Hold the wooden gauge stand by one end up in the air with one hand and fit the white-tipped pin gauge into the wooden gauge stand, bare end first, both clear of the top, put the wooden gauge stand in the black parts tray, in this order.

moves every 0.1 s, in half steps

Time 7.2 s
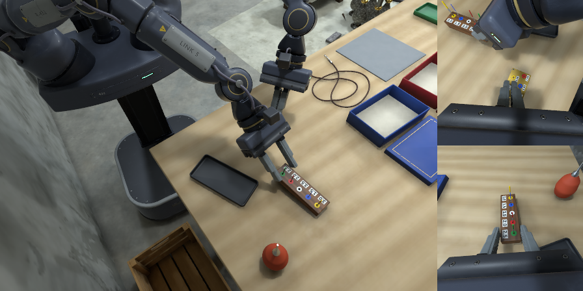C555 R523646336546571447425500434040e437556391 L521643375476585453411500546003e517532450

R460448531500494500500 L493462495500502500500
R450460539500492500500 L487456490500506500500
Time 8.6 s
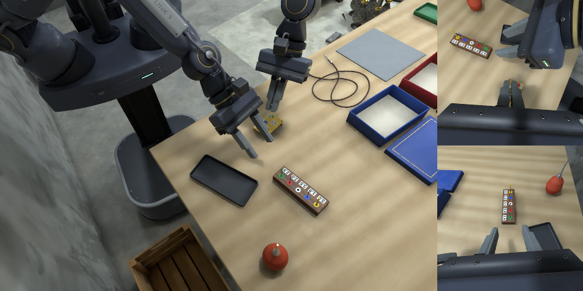C555 R510635346551571451431500428046e432539404 L517631371473585455414500551003e512525450

hold
hold
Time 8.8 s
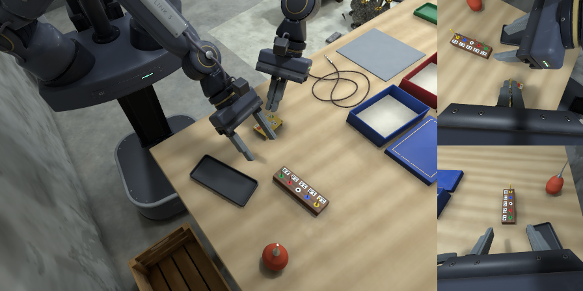C555 R510635346551571451431500428066e432539404 L517631371473585455414500551003e512525450

R498498499
R507500494501502498500 L497496503
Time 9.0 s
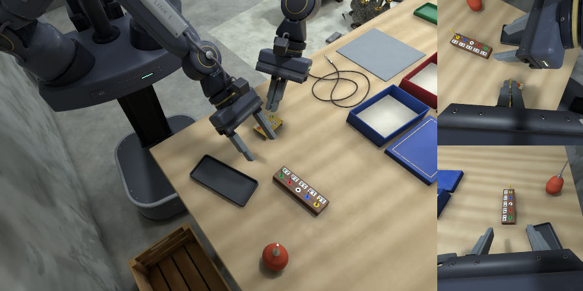C555 R511635346551571451431500428066e432539404 L517631371473585455414500551003e512525450

R518504488500506500500 L498492505
R529514480500510500500 L498488510
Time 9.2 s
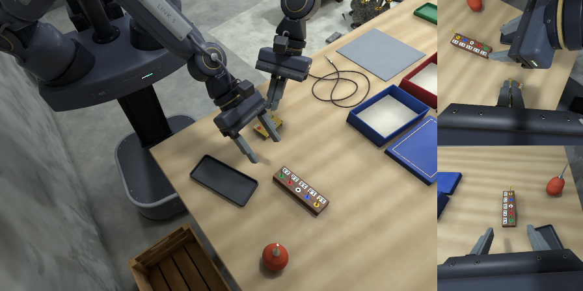C555 R514636344549571450429500430066e432541401 L517630372473585455414500551003e511525450

R537522475500510500495 L498486514
R533530475500506500500 L497484516
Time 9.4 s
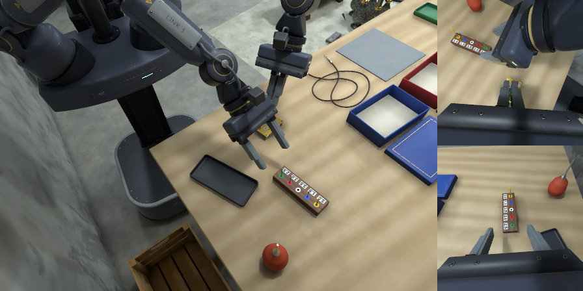C555 R518639341547571448426500433064e434546397 L517628374473585455414500551003e510524451

R525536478500504500493 L498484514
R517540481 L497486512
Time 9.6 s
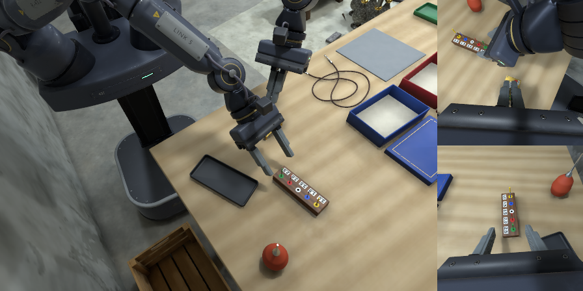C555 R521643339546571447425500434059e436551394 L517627375473585455414500551003e509523453

R513538486 L499490508
R507532490 L498496505
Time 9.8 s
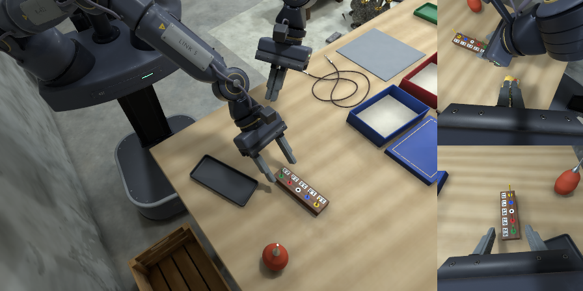C555 R522648337546571447425500434059e437556392 L517626376473585455414500551003e509522454

R504524495
R502516496 L497498501
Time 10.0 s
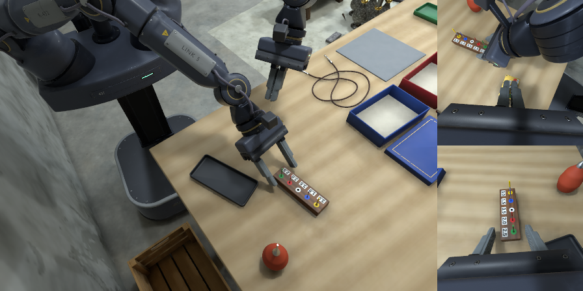C555 R522650337546571448425500434059e438559391 L517626376473585455414500551003e509522454

R501508498
hold
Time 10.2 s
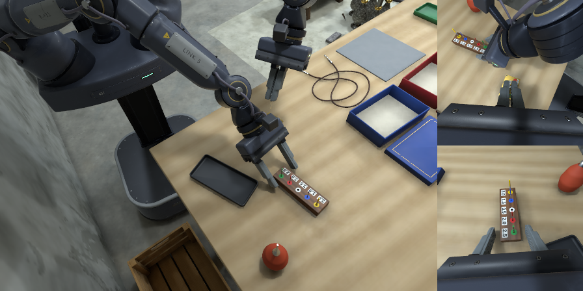C555 R523651336547571447425500434059e438561391 L517626376473585455414500551003e509522454

hold
hold
R497498501498500499460
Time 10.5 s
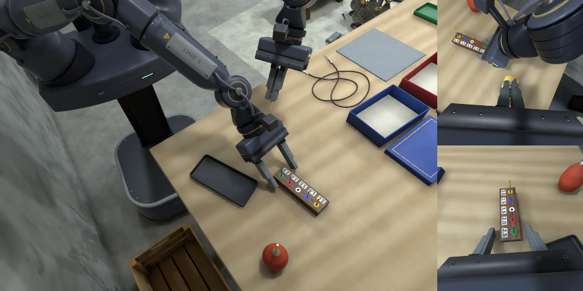C555 R523651336547571448425500434059e438561391 L517626376473585455414500551003e509522454

R497498501498500499460
R497498501500500500460
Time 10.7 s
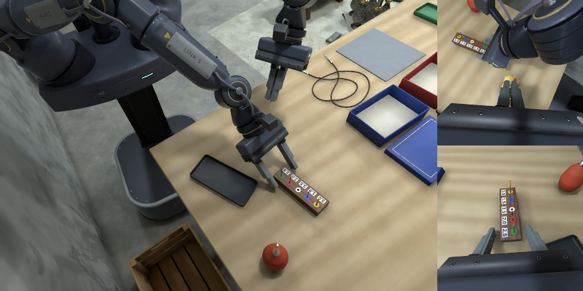C555 R523651336547571447425500433059e439561392 L517626376473585455414500551003e509522454

hold
R498498499500500500460
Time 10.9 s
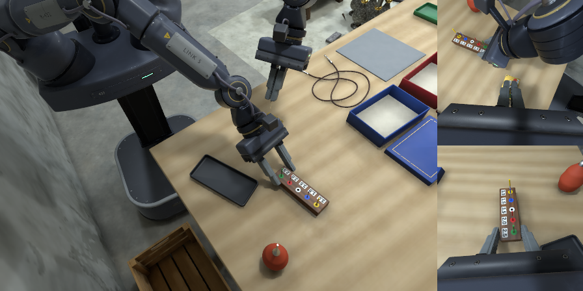C555 R523651336547571447425500434042e439561391 L517626376473585455414500551003e509522454

R497498501500500500490
R497498501500500500490
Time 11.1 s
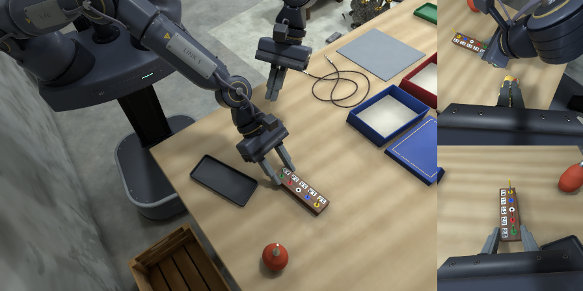C555 R523651336547571447425500434040e439561391 L517626376473585455414500551003e509522454

R497498501500500500490
hold
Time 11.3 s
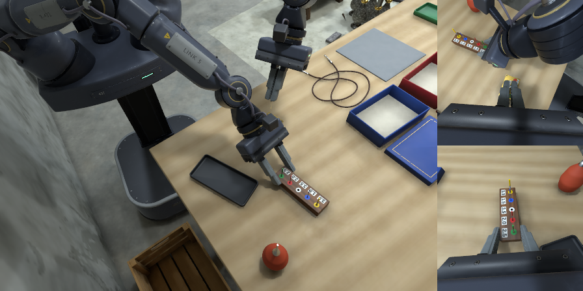C555 R523651336547571447425500434040e439561391 L517626376473585455414500551003e509522454

hold
hold
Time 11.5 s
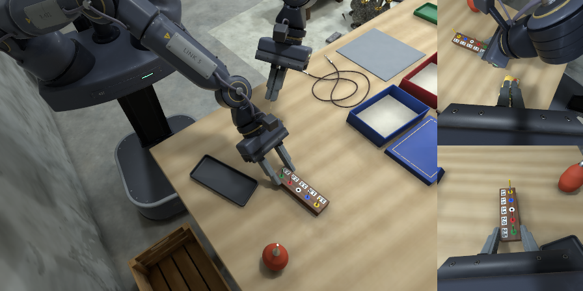C555 R523651336547571447425500434040e439561391 L517626376473585455414500551003e509522454

hold
R496494500
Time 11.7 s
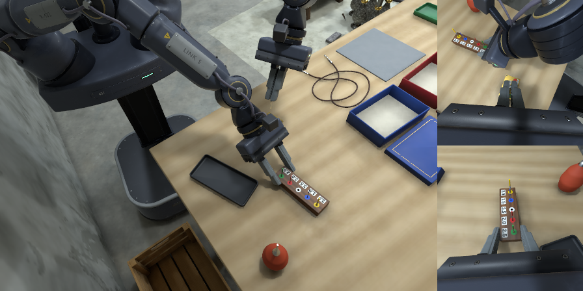C555 R523651336547571447425500434040e439561391 L517626376473585455414500551003e509522454

R495488502
R494474504
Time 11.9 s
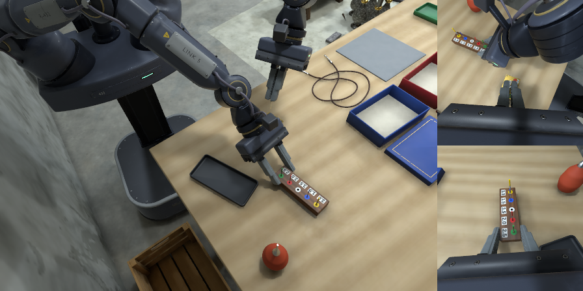C555 R523650336547571447425500434040e438560391 L517626376473585455414500551003e509522454

R490464509
R480452515501498498500
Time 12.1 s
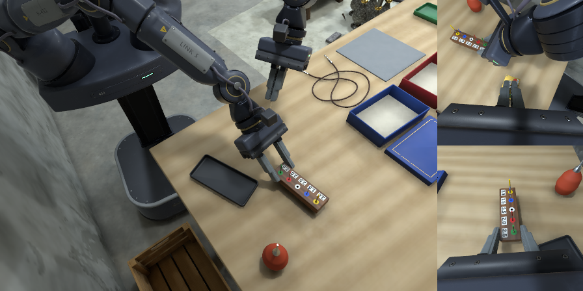C555 R522647337547571447425500434040e437556392 L517626376473585455414500551003e509522454

R471446520
R459448528498494499500 L495496498
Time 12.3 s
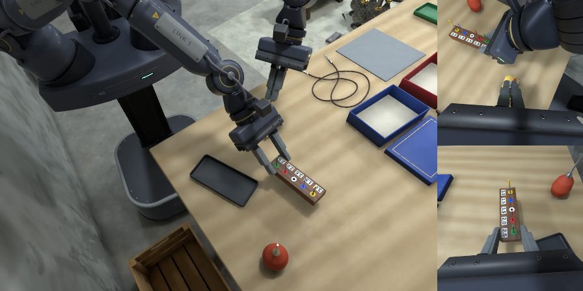C555 R519641339548571448426501433040e435549394 L517626376473585455414500551003e509522454

R451458537500490500500 L492492494500502500500
R440470548500486500500 L484482482500506500500
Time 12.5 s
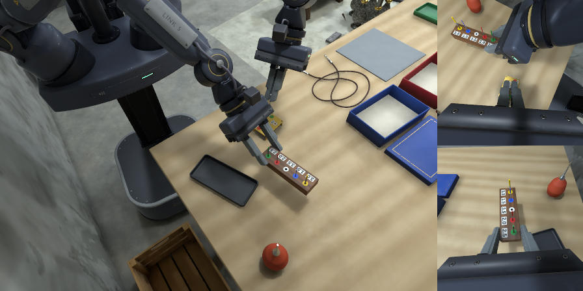C555 R514636343550571450429500430040e433542400 L517626375473585455414499551003e508522453

R433484553500484500500 L475472467501510498500
R431490553499484502500 L464462452501514498500
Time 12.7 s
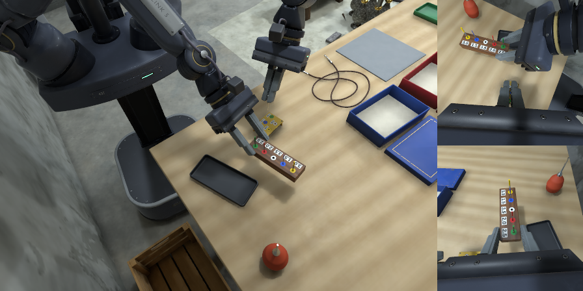C555 R507635349553571453433501425040e431538411 L514623372471585456416500554003e508521451

R432490551500484500500e496504618 L457454439498516499500
R442492542500486500500 L455460439498516499500
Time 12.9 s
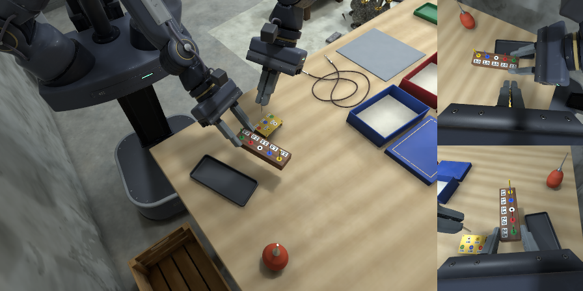C555 R501634353555571456437500422040e431537424 L511619367469585458419500558003e506520448

R454492534498488499500 L457470444500514500500
R471496522 L464488453500510500500
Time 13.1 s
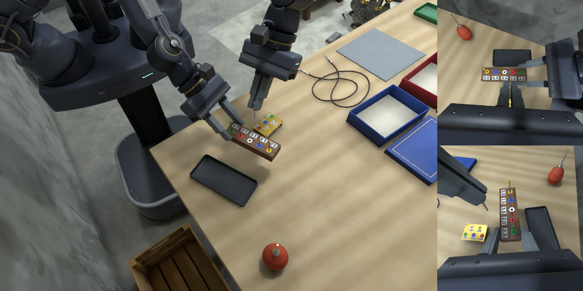C555 R494633359558571459442500418040e430538432 L505615359467585460423500564003e506521444

R484496512500496500500 L471504466500506500500
L481516479
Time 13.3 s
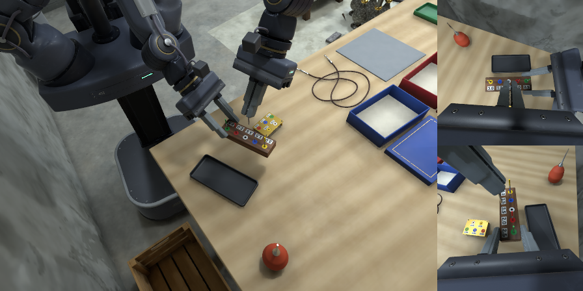C555 R493633360558571460443500418040e429538434 L502615354465585461425500566003e506522441

L487522485
L491520492
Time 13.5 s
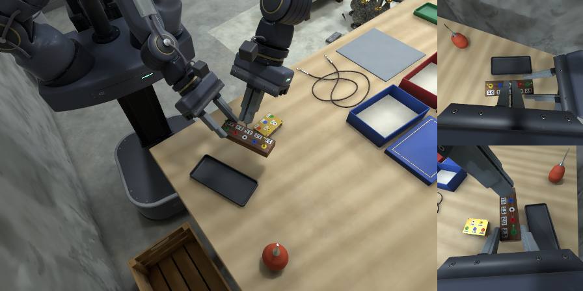C555 R493633360558571461444500417040e429538434 L501618353465585461425500566003e507523439

L493512497
R497498501 L494506499
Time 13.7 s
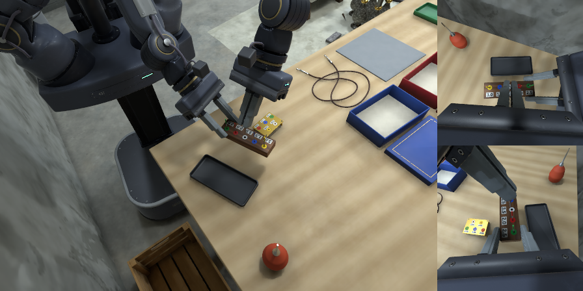C555 R493633360558571461444500417040e429538434 L501619352465585461425500566003e507524438

hold
hold
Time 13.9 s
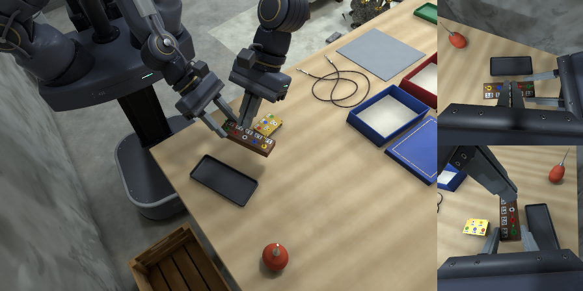C555 R493633360558571461444500417040e429538434 L500620352465585461425500566003e507524437

hold
L497500501500500500492
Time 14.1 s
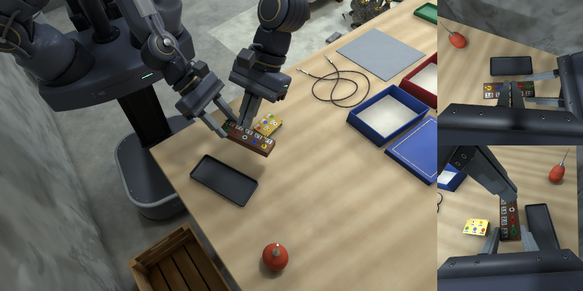C555 R493633360558571461444500417040e429538434 L500620352465585461425500566003e507524437

L496502498
L496504498
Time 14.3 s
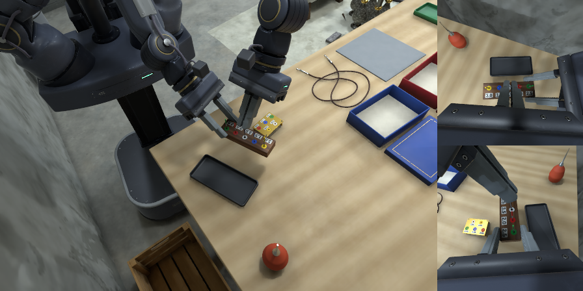C555 R493633360558571461444500417040e429538434 L500620352465585461425500566003e508524437

L497504501
L497504501
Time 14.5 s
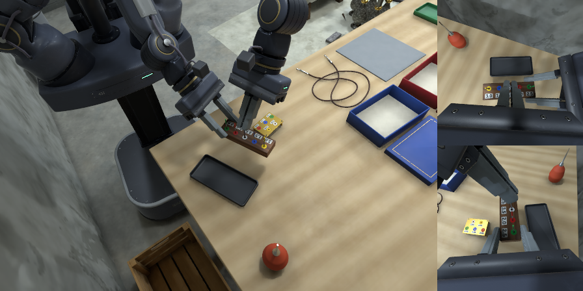C555 R493633360558571461444500417040e429538434 L500621352465585461425500566003e508525437

L497504501
L497504501
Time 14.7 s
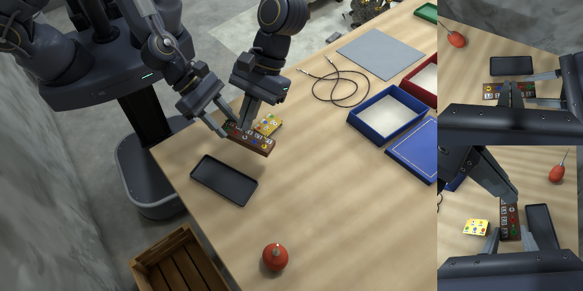C555 R493633360558571461444500417040e429538434 L500622352465585461425500566002e508525437

L497504501
L497502501
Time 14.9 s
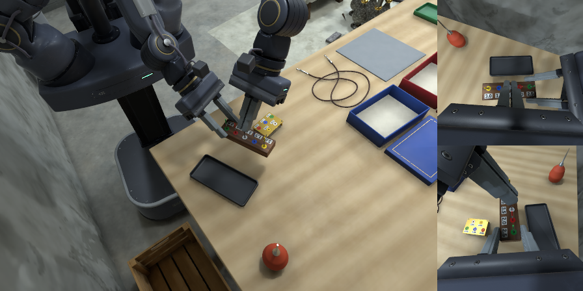C555 R493633360558571461444500417040e429538434 L500622352465585461425500566002e508525437

L497502501
hold
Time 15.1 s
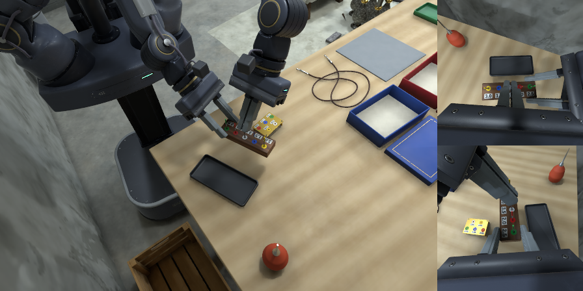C555 R493633360558571461444500417040e429538434 L500623352465585461425500566002e508526436

L497498501
hold
hold
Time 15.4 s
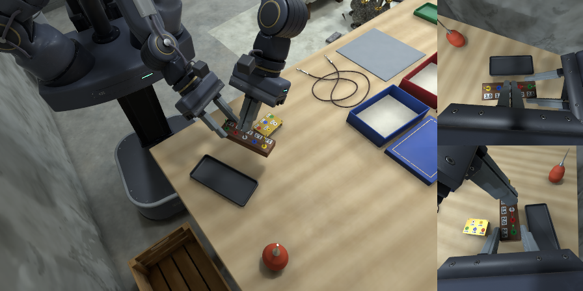C555 R493633360558571461444500417040e429538434 L500623352465585461425500566002e508526436

L497502501
L497506501
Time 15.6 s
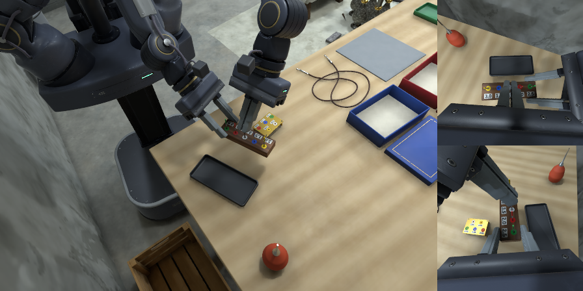C555 R493633360558571461444500417040e429538434 L500623352465585461425500566002e509526436

L497510501
L497512501
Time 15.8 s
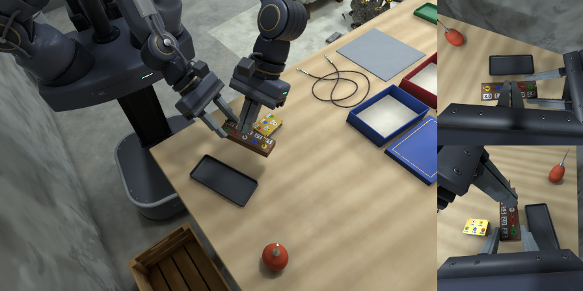C555 R493633360558571461444500417040e429538434 L500624352465585461425500566002e509526436

L497508501
L497504501
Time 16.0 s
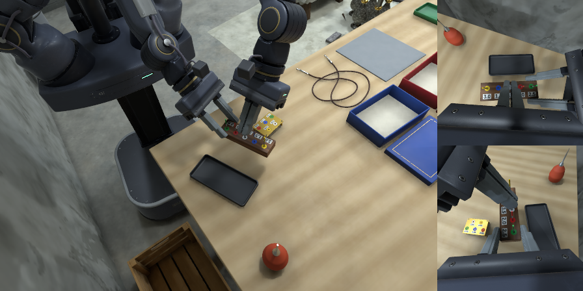C555 R493633360558571461444500417040e429538434 L500626352465585461425500566002e509527436

L497502501
hold
